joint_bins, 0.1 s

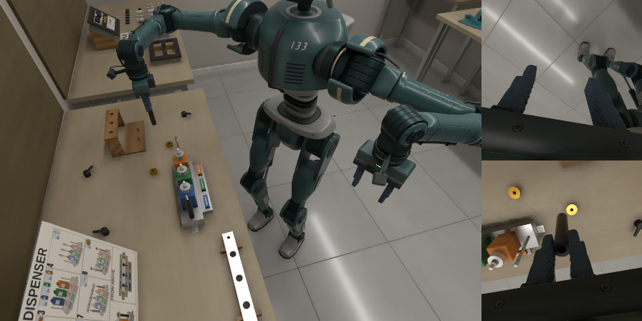R joints 77 70 -74 109 87 -96 68, 416 -346 1056, 0 0 -100, -50 -87 1, 17. L joints 122 105 -104 132 -84 108 -150, 258 409 1108, 0 -1 -100, 0 -100 1, 60. Torso joints 484. Base. Camera 771 486 1687, -47 -48 -74, -70 71 -2

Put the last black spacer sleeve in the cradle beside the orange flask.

132 114 131 132 131 120 145 33 128 128 128 128 128 128 128 138 128 128 128 128
